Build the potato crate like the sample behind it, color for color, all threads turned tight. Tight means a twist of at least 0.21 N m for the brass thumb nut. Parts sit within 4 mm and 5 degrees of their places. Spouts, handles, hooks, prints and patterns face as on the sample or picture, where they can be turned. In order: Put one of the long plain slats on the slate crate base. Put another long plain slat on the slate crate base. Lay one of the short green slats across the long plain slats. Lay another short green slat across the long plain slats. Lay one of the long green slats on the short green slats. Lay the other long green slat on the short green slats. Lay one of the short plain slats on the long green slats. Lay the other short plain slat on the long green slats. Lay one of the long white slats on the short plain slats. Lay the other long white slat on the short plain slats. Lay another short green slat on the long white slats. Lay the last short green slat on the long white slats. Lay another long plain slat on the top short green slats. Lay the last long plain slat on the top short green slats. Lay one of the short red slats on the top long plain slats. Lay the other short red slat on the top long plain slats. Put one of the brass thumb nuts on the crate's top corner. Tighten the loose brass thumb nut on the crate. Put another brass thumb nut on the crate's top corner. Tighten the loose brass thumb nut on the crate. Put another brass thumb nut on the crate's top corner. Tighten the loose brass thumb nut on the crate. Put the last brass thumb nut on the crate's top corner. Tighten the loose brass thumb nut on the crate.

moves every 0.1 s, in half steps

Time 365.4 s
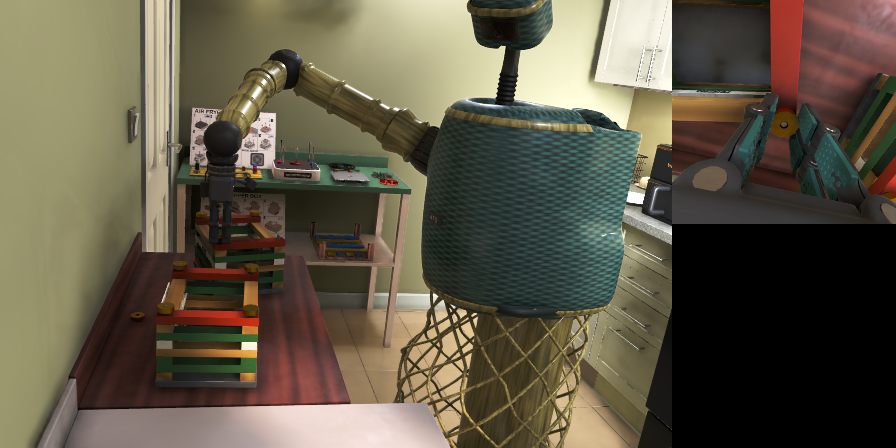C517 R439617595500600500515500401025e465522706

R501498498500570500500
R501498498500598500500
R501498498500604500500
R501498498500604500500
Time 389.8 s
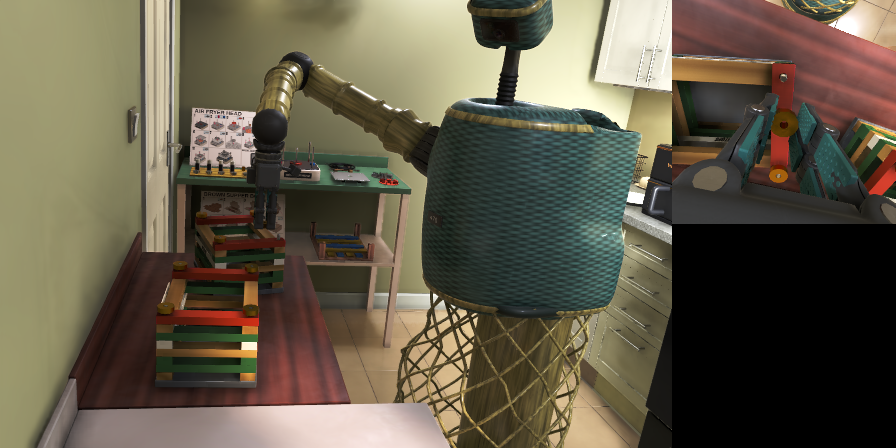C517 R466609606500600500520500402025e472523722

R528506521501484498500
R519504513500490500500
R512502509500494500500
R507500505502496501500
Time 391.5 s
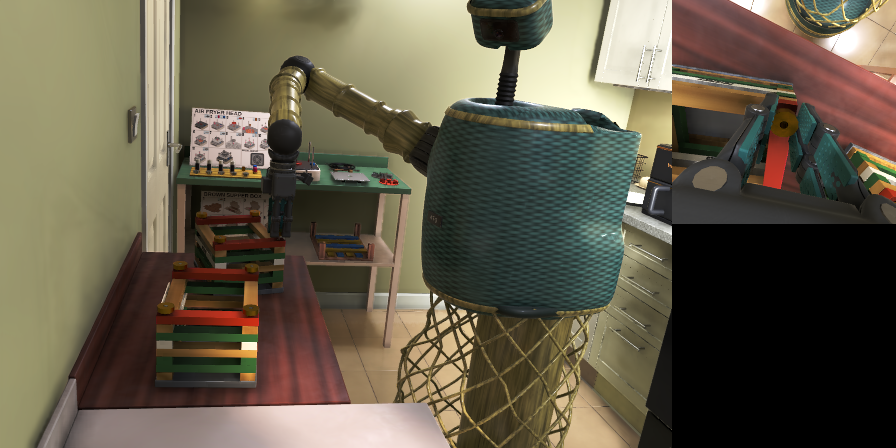C517 R474615610500600500527500404025e474526726

hold
R501502498
R501504498
R501506498
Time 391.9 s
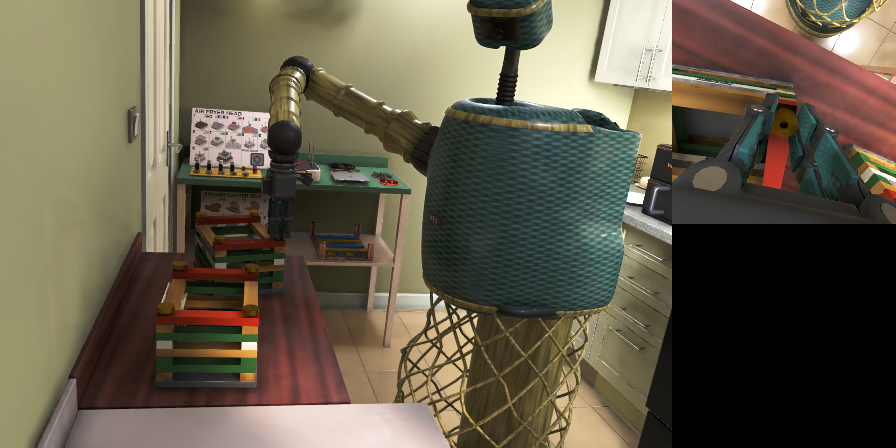C517 R474616610500600500527500404025e474526726

R500506500500506500500
R502502501500542500500e500502500
R502500501500582500500
R502500501500600500500
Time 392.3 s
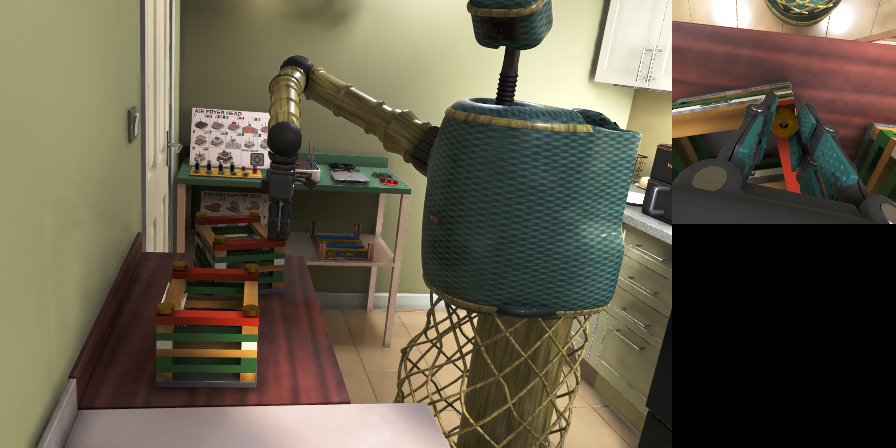C517 R474616610500600500486500401025e474526725

R500500500500602500500
R501500498500602500500e503488499
R501500498500602500500
R500500500500602500500
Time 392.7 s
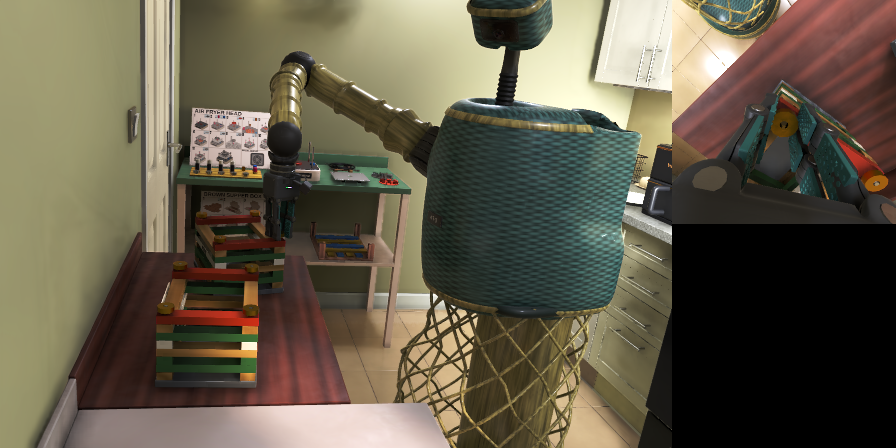C517 R474616610500600500421500439025e474523724

R502500501500602500500
R502500501500602500500e503490497
R502500501500602500500
R502500501500602500500
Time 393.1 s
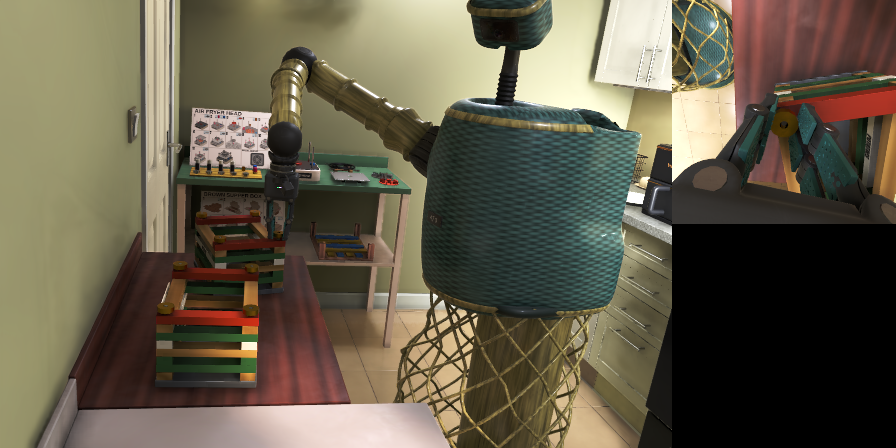C517 R474616610500600500401500512025e475519723

R501500498500602500500
R501500498500602500500e504486495
R503500499500600500500
R502500501500602500500
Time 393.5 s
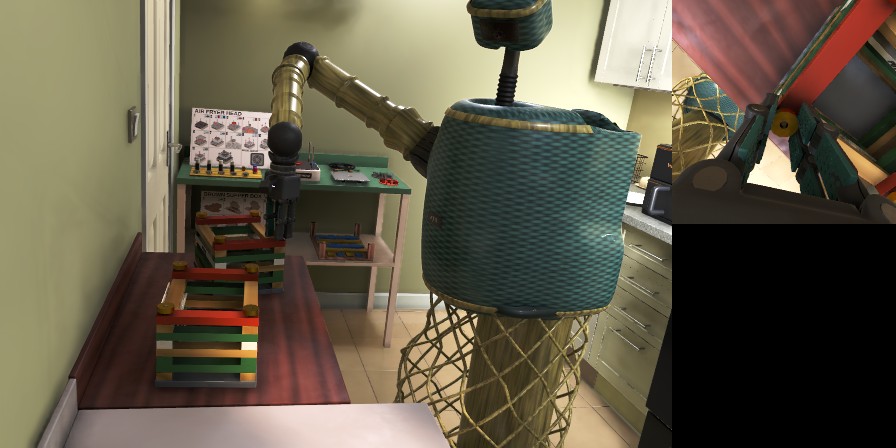C517 R474616610500600500438500578025e476516722

R502500501500604500500
R503500499500602500500
R503500499500600500500e503484493
R503500499500600500500
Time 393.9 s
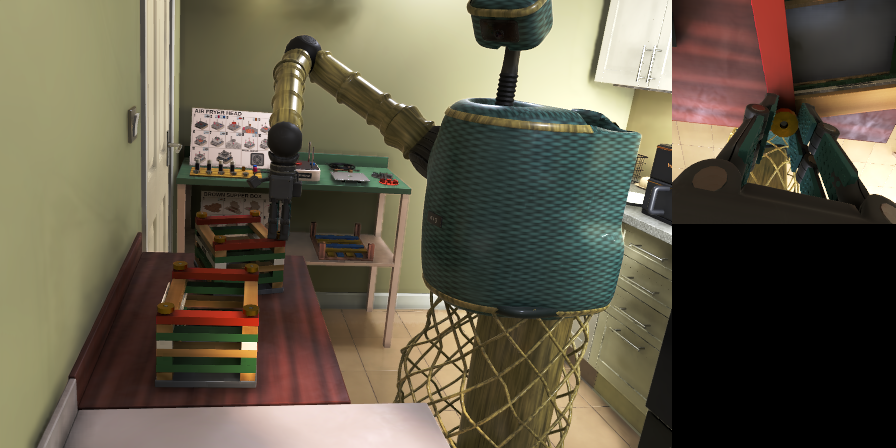C517 R474616610500600500510500599025e477511720

R503500499498602499500
R503500499500602500500
R503500499500602500500
R503500499500598500500e508478490
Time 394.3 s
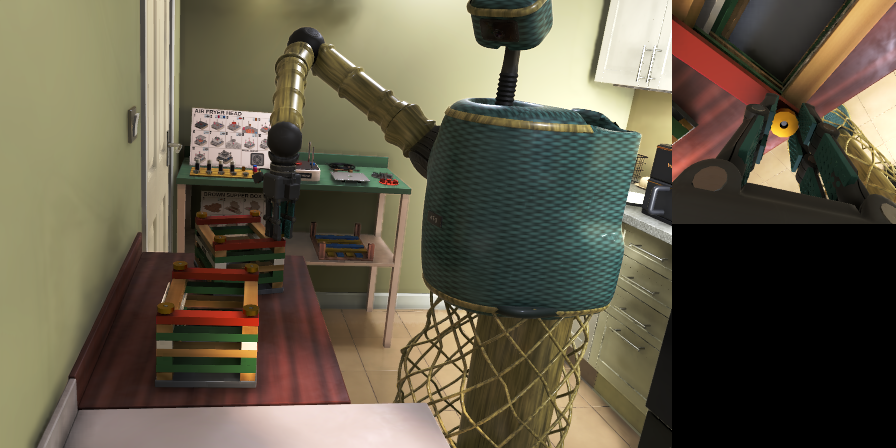C517 R474616610500600500577500564025e479505717

R503500499500570500500
R503500499500540500500
R503500499500524500500
R503500499500520500500
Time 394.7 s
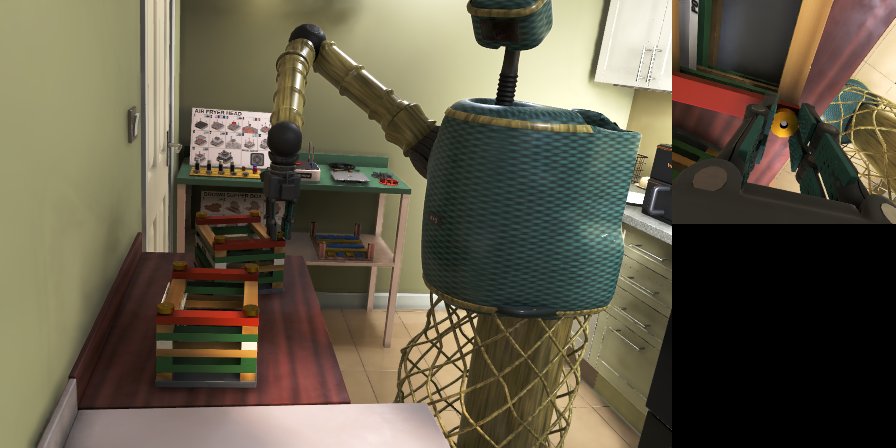C517 R474616610500600500593500537025e480502716

R503500499500518500500
R503500499500520500500
R503500499500520500500
R503500499500518500500
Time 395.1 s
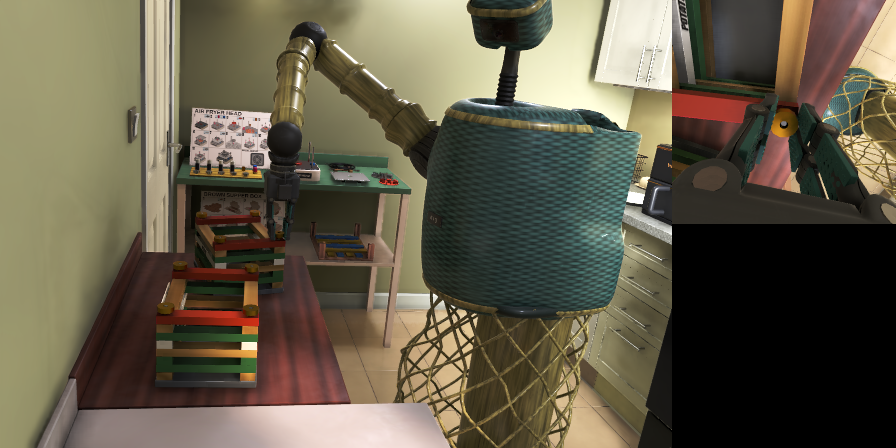C517 R474616610500600500597500522025e481501715

R503502499500518500500e504486491
R506502496501518498500e524432453
R503502499500516500500e544400429
R503502499500510500500e533434452
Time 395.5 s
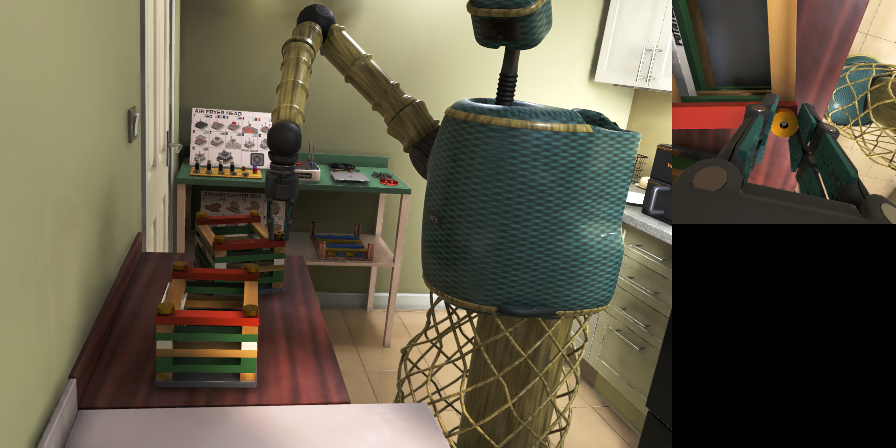C517 R474616610500600500600500509025e486489707

hold
hold
R503502499500498500512
hold
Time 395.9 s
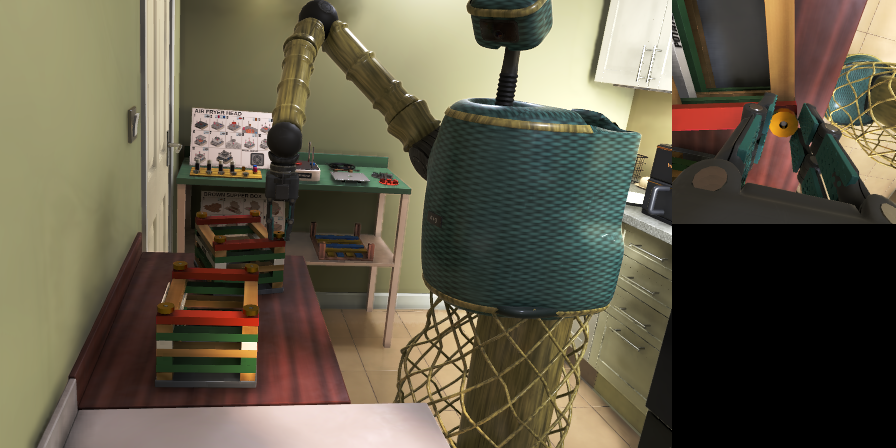C517 R474617610500600500600500509035e487486704

hold
hold
R500498500500496500500
R500498500500464500500
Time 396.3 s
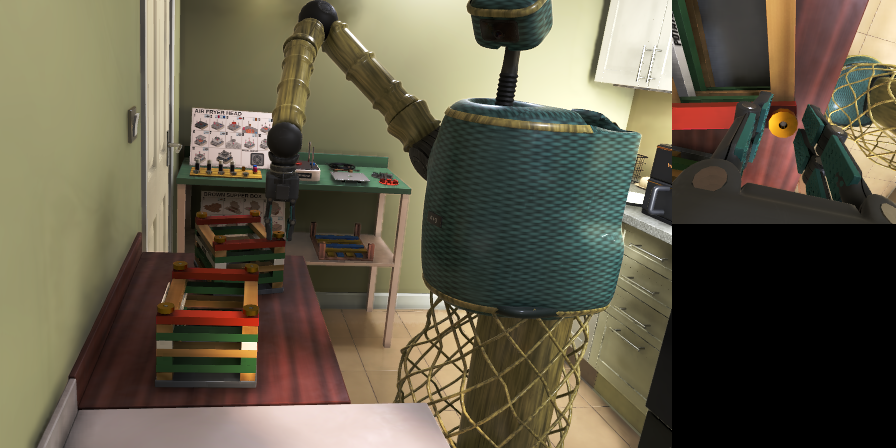C517 R474617610500600500599500514037e487486704

R501498498500422500500
R500500500500402500500
R500502500500396500500
R500500500500396500500
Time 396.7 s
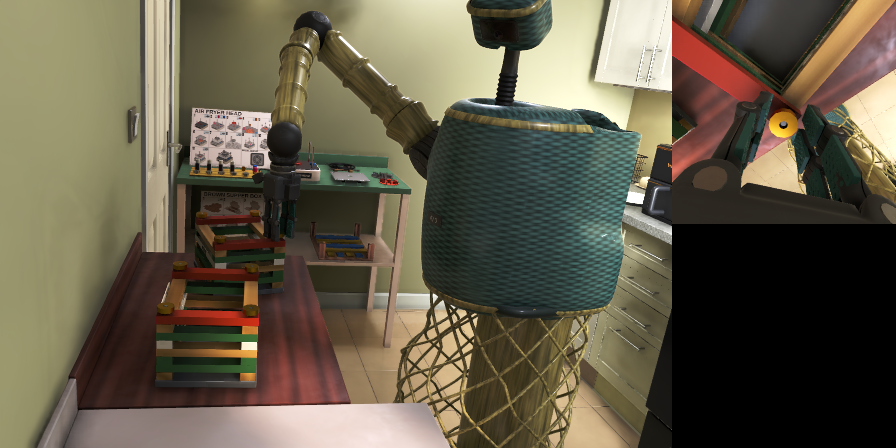C517 R474617610500600500564500577037e484493710

R501498498500396500500e483542528
R501500498499396502500
R500500500500396500500
R500500500500394500500
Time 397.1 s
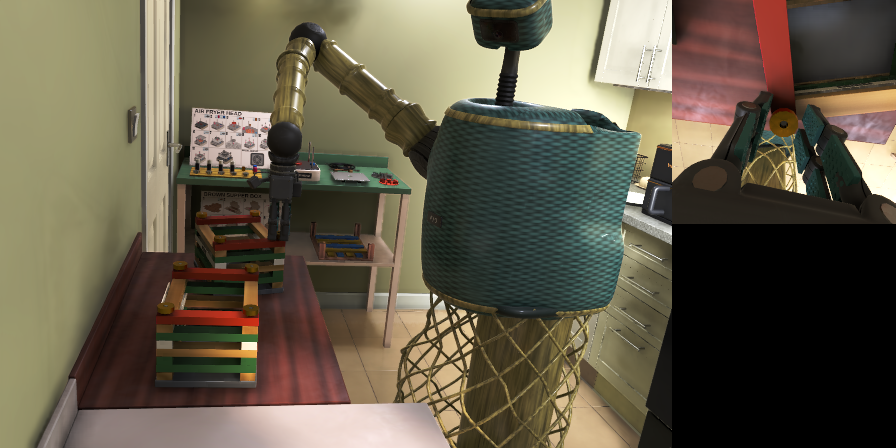C517 R474616610500600500490500599037e481501715

R501500498500394500500
R502500501500396500500
R500498500500396500500
R500500500500396500500e490532515
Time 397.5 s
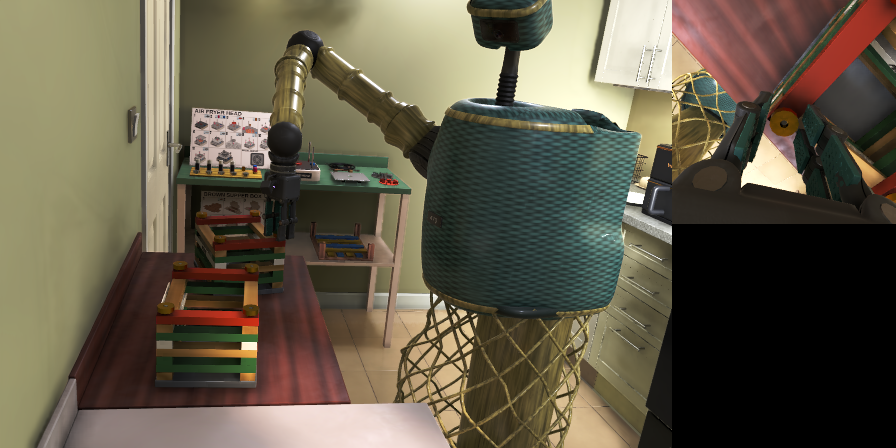C517 R474616610500600500421500562037e479507718

R501500498500396500500
R500500500500398500500
R501498498500400500500
R503500499500400500500
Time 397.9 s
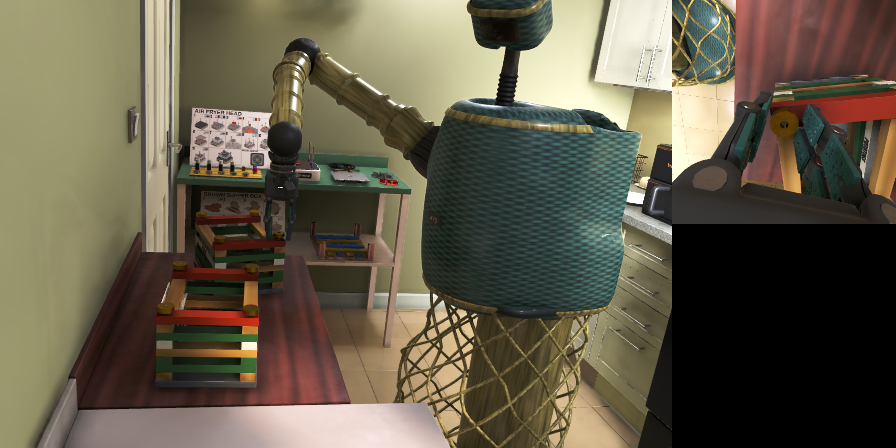C517 R474616610500600500401500489037e477513721

R501500498500400500500
R500500500500400500500
R500500500500400500500e493524512
R500500500500402500500
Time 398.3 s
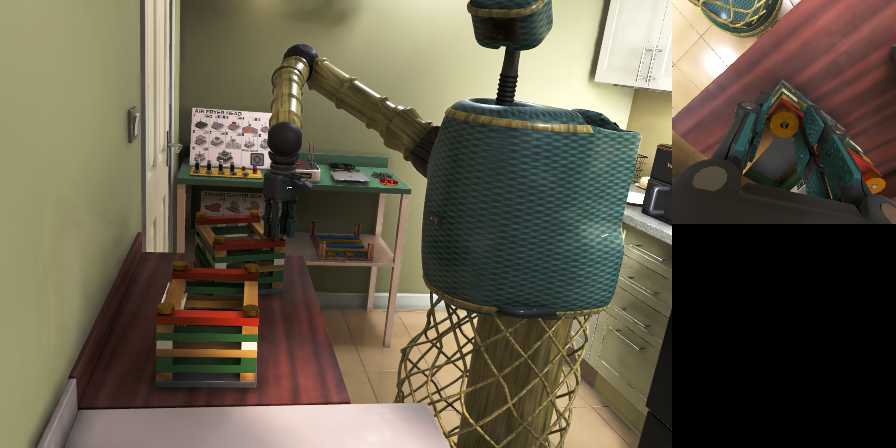C517 R474616610500600500436500423037e476517723

R501500498500402500500
R501500498500400500500
R501498498500400500500
R500498500500416500500
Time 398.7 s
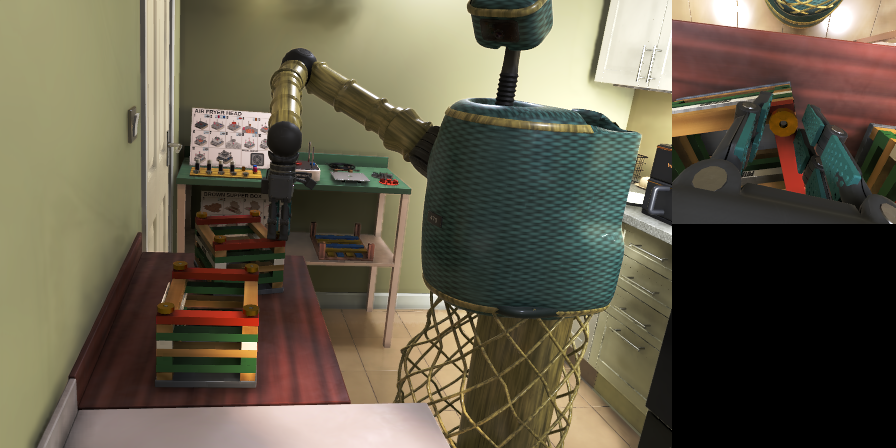C517 R474616610500600500505500400037e475520724

R502500501500456500500
R502500501500486500500
R501500498
R501500498500502500463
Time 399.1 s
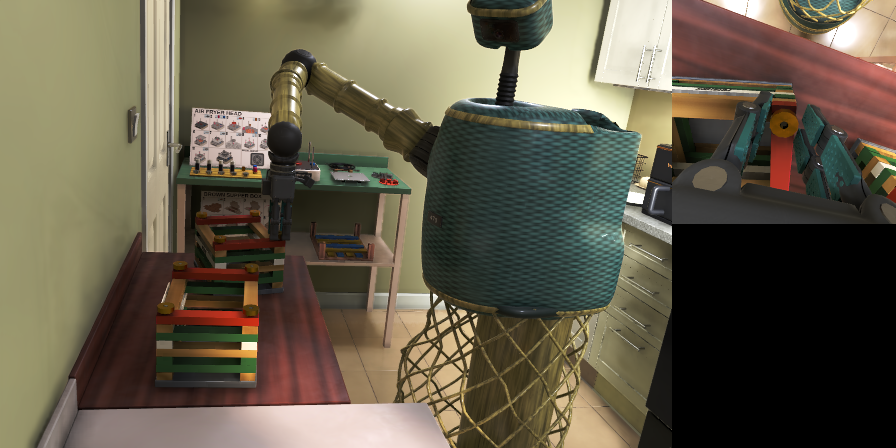C517 R474616610500600500517500402036e475521724

hold
hold
hold
R500498500500516500500
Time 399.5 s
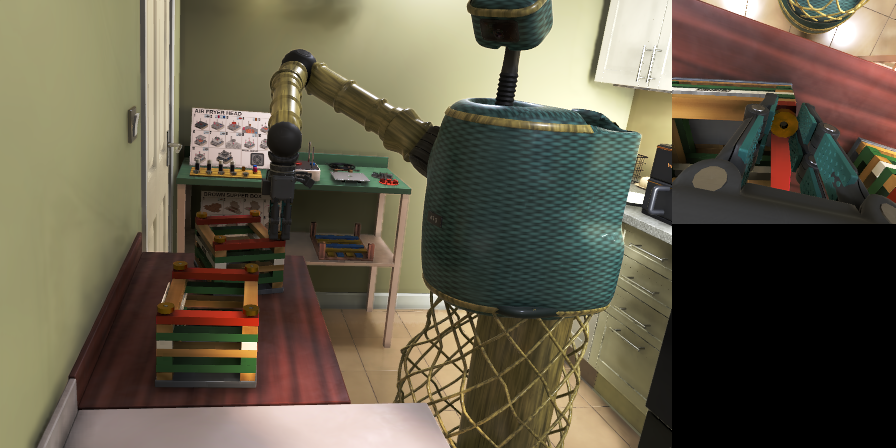C517 R474616610500600500515500401025e475521724

R500498500500554500500e502496501
R500500500500586500500
R500500500500598500500
R500500500500600500500
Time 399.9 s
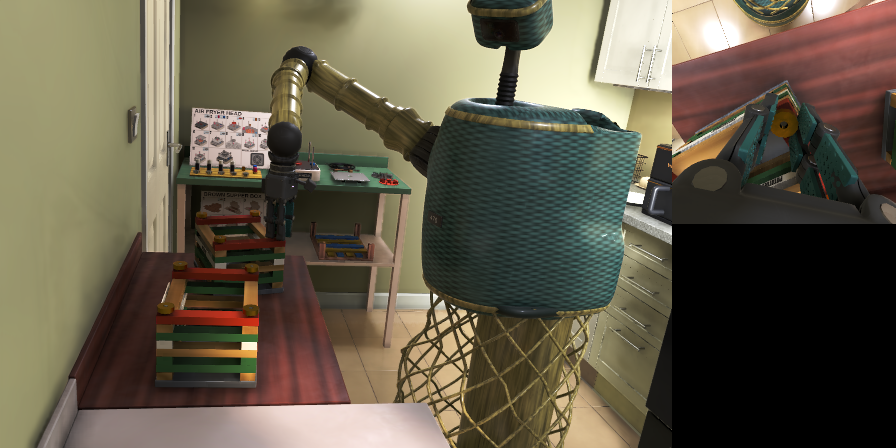C517 R474616610500600500453500412025e475519723

R500500500500598500500e504486495
R500500500500600500500
R500500500500600500500
R500500500500600500500
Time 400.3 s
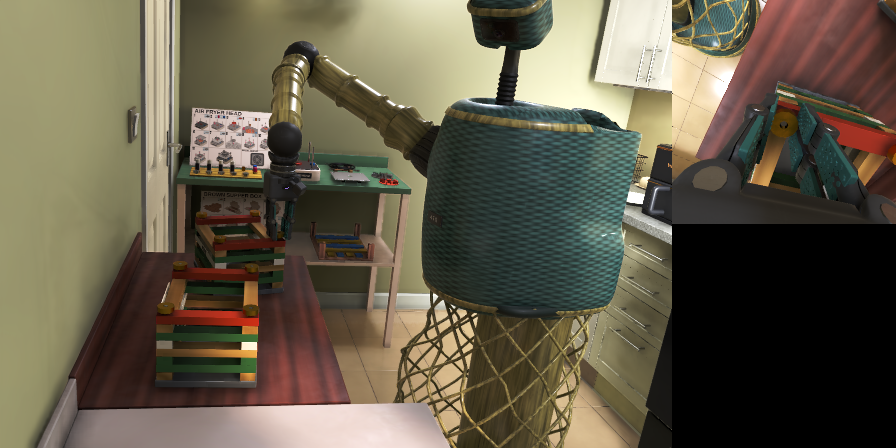C517 R474617610500600500405500468025e476515722

R502500501500600500500e507482494
R502500501500600500500
R502500501501602498500
R502500501501602498500e506480489
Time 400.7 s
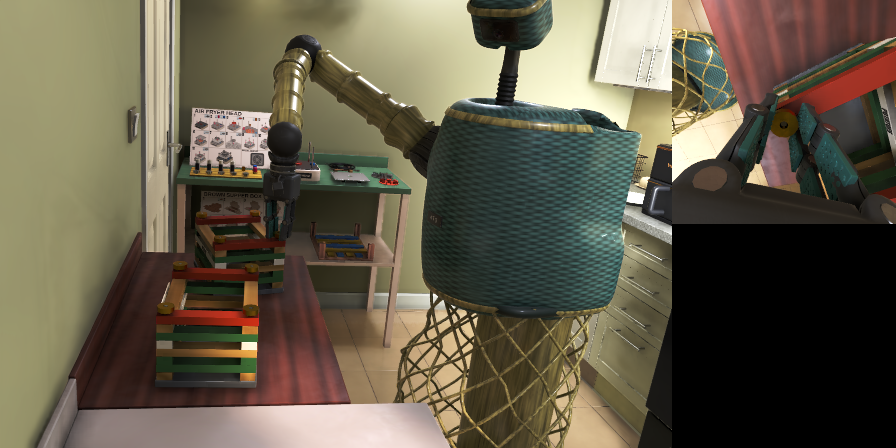C517 R474617610500600500410500543025e478510720

R502500501500604500500
R502500501500604500500
R503500499501604498500
R503500499501606498500e507476486
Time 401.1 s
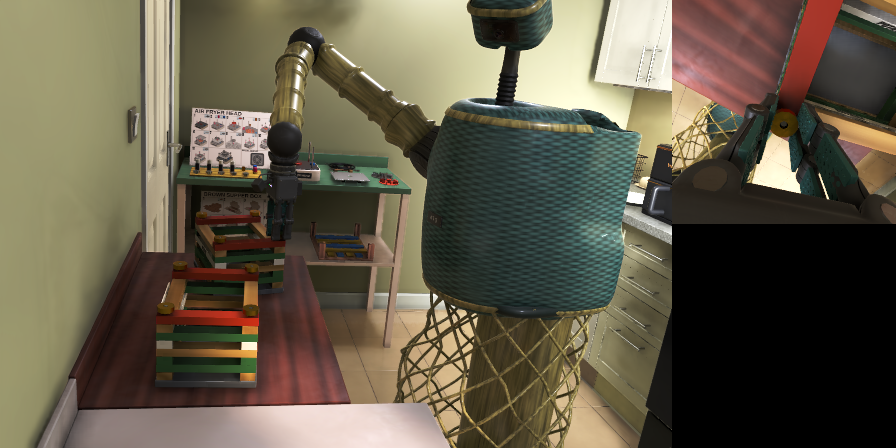C517 R474617610500600500468500595025e479505717

R503500499500606500500
R503500499500604500500
R503500499501604498500
R503500499500604500500e511468481
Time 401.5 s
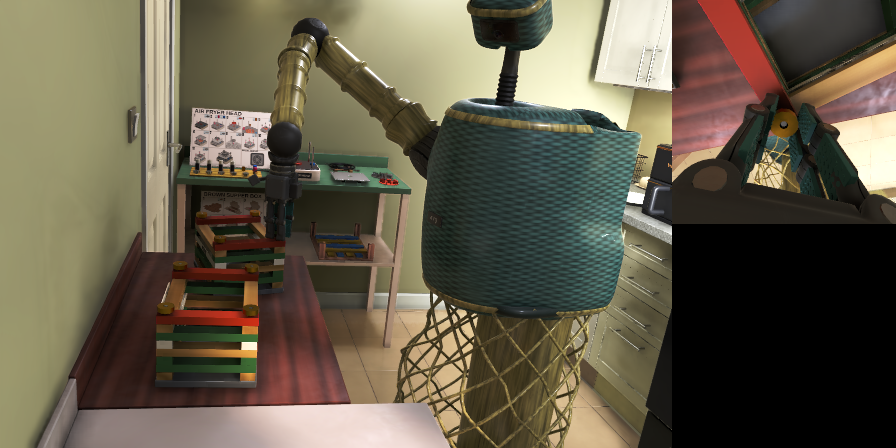C517 R474617610500600500545500589025e482498713

R503500499500606500500
R503500499501606498500
R503500499501604498500
R503500499500600500500
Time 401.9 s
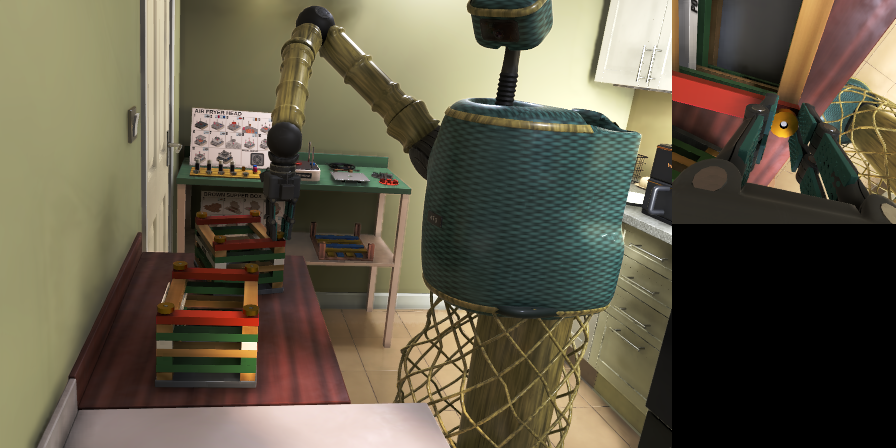C517 R474617610500600500595500530025e485490708

R503500499500568500500e512474479
R503500499501528498500
hold
hold
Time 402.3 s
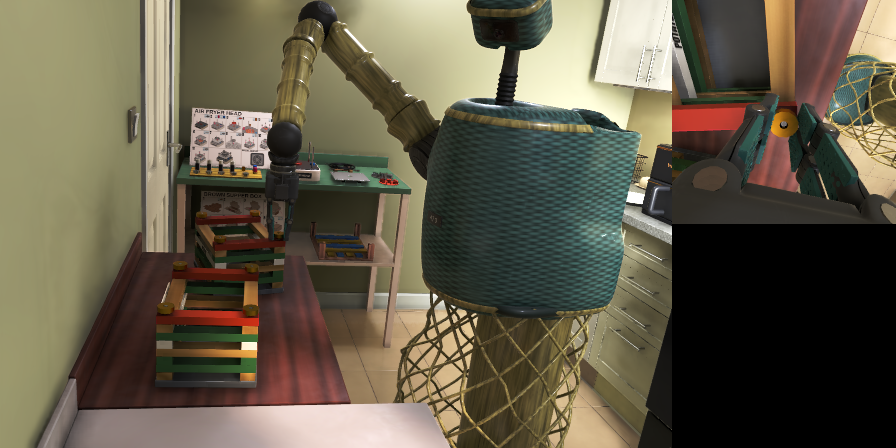C517 R474617610500600500600500508025e487486705

R503500499500498500512
hold
hold
hold
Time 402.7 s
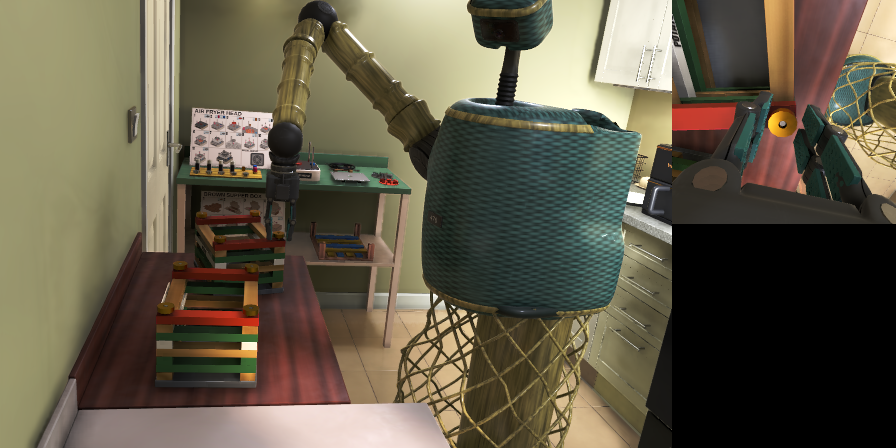C517 R474617610500600500600500509037e487486705

R499498497500484500500
R501498498500442500500
R500500500500408500500
R499502502500398500500e480546531
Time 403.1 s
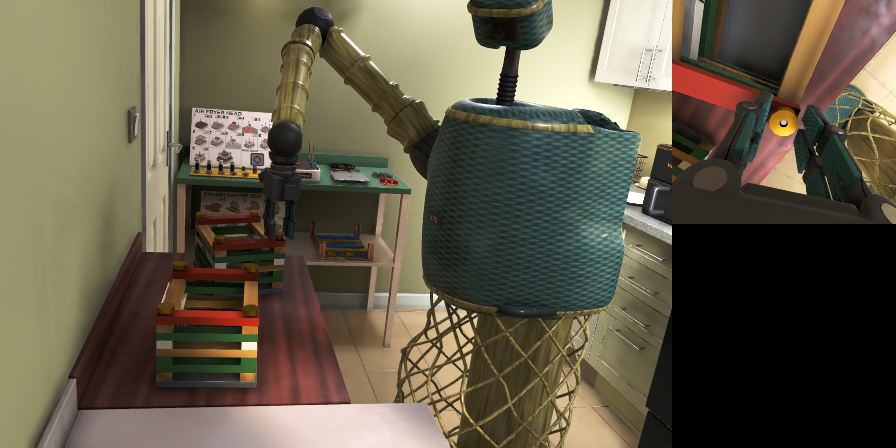C517 R474617610500600500584500555037e485491708

R500500500500396500500
R501500498500394500500
R501500498500396500500
R500500500500396500500
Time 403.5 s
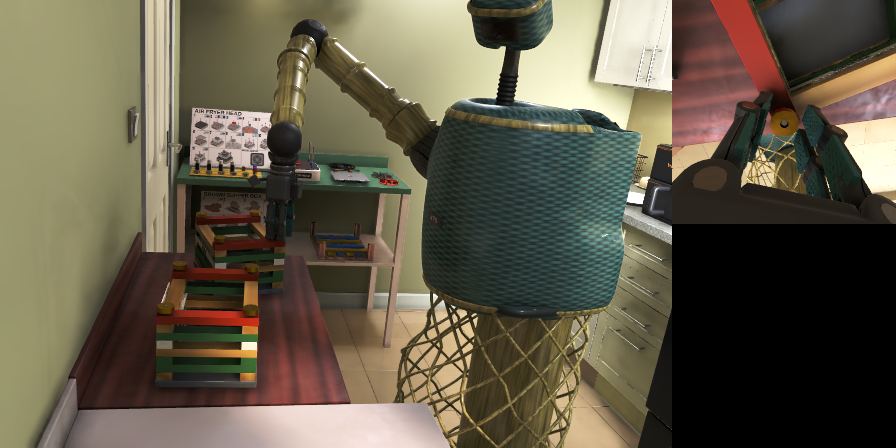C517 R474617610500600500519500598037e481499714

R500500500499396502500e488534521
R502500501499396502500
R503500499500394500500
R501500498500396500500
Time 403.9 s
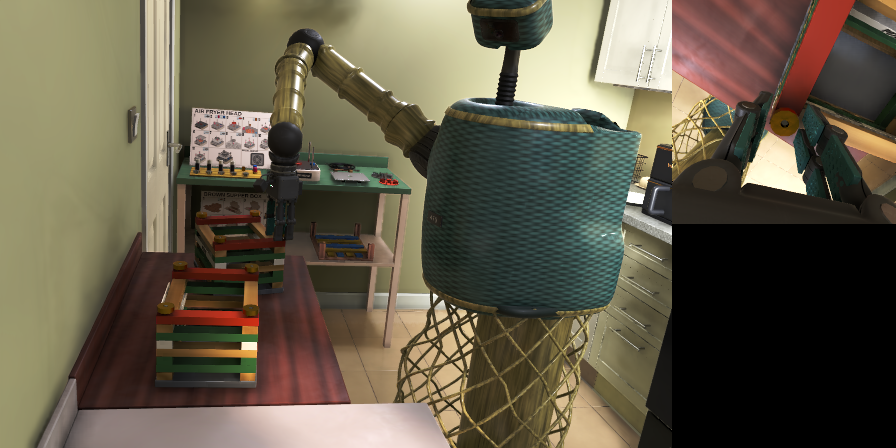C517 R474617610500600500443500582037e479506718

R498500499500396500500e491530514
R500498500500396500500
R502500501500396500500
R501500498500398500500
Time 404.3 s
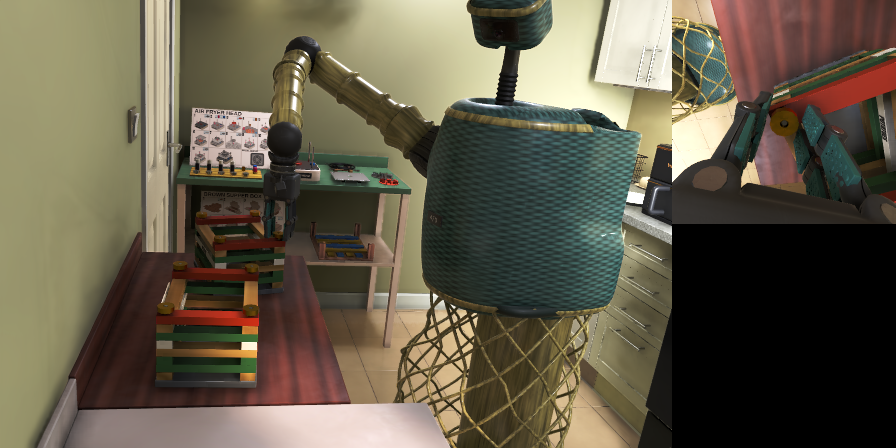C517 R474617610500600500401500517037e477511720

R501500498500400500500
R501500498499402502500e494524511
R500500500499402502500
R500500500500402500500
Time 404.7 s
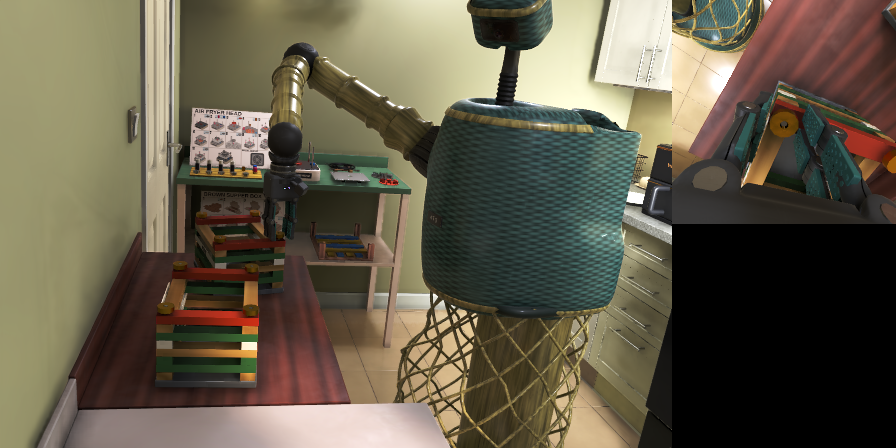C517 R474617610500600500417500444037e476516722

R500500500502400501500
R503500499502400501500
R503500499500400500500e495522509
R500500500500400500500
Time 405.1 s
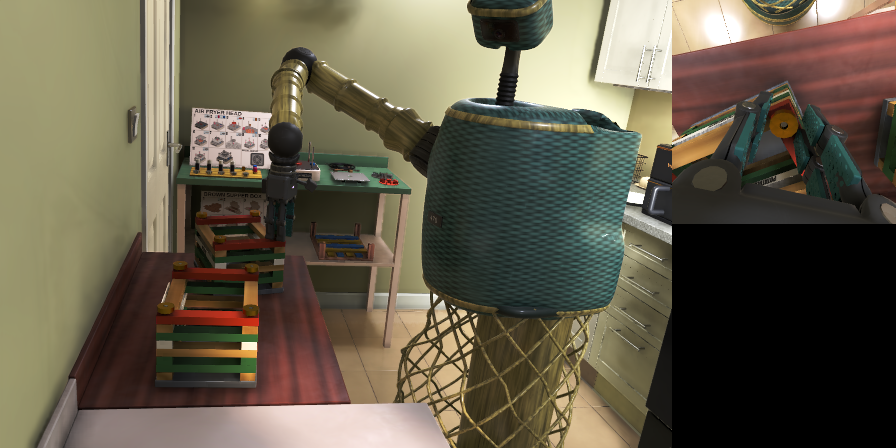C517 R474617610500600500479500402037e475520724

R500500500500404500500
R501500498500436500500
R501498498500474500500
hold
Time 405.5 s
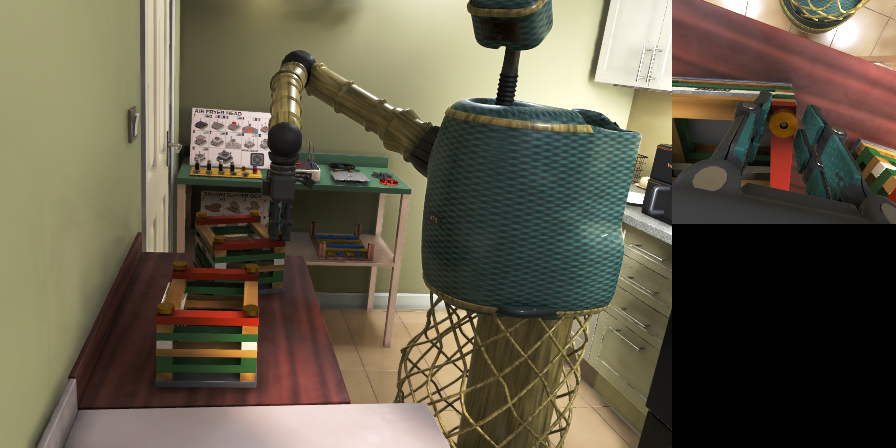C517 R474617610500600500518500402037e474522724

R500500500500500500463
hold
hold
hold
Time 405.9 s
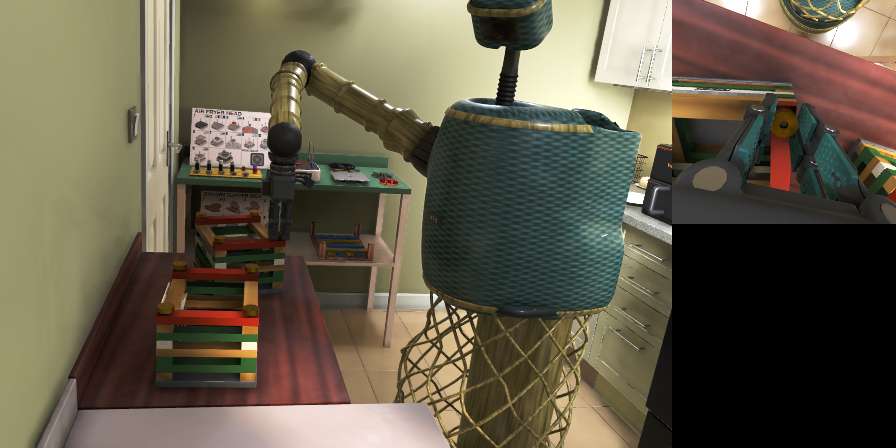C517 R474617610500600500517500402025e474522724

R501498498500504500500
R501498498500536500500
R501500498500574500500
R501500498500594500500e503490499
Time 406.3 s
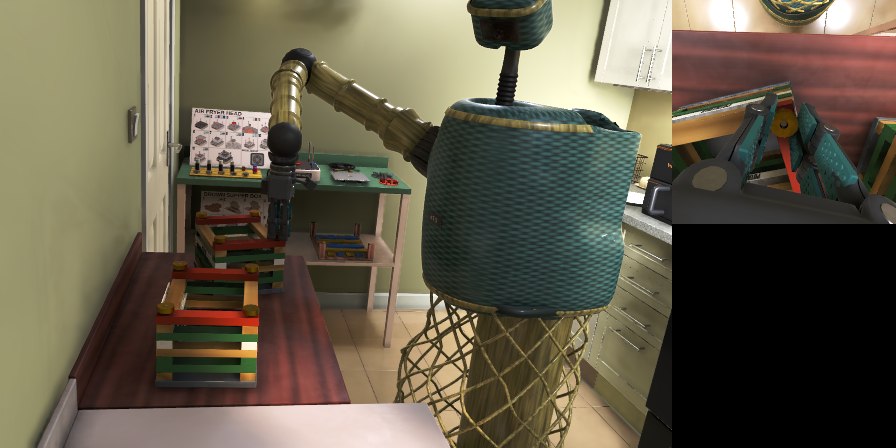C517 R474617610500600500480500402025e475520724

R501500498500598500500
R500500500500600500500
R501500498500600500500
R501500498500600500500
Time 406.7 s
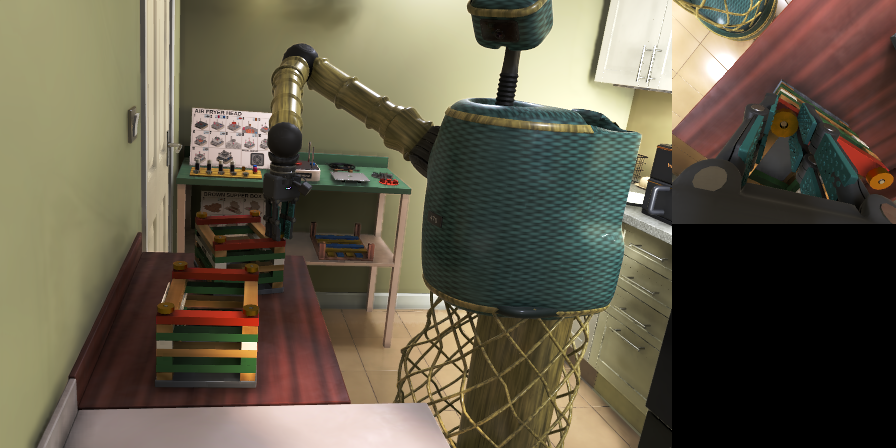C517 R474617610500600500418500443025e476517722

R501500498500600500500e503486493
R501500498500600500500
R501500498500600500500
R501500498500600500500
